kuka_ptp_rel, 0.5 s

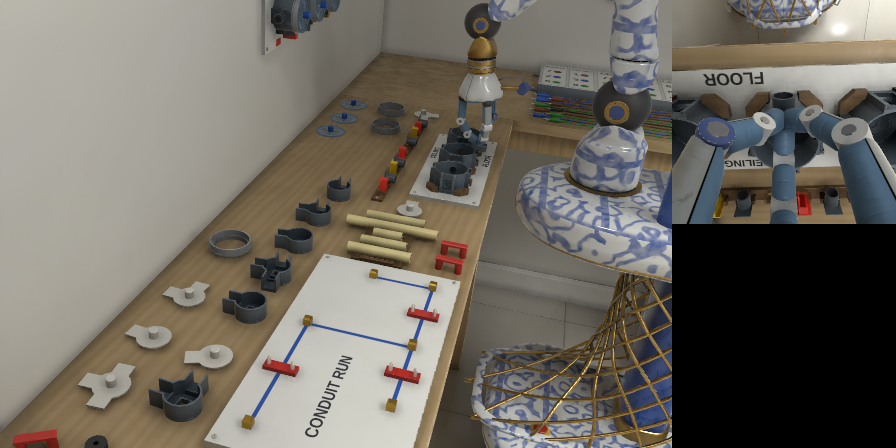R joints 13 2 12 133 0 52 -58, 332 -7 83, -12 1 -99, 54 84 -6, 0, tips 0 -7 145, 6 3 145, -8 4 146. Torso joints 490. Base. Camera 255 1476 655, 22 -84 -49, -96 -28 5

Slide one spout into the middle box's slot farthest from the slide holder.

PTP_REL {A1 -0.20, A2 1.53, A3 0.07, A4 0.60, A5 -0.58, A6 -1.96, A7 0.70}
GRIP(7.4)
SET_thumb({thumb_x -1.0, thumb_y 0.8, thumb_z -0.2})
SET_index({index_x -0.8, index_y 1.1, index_z 0.0})
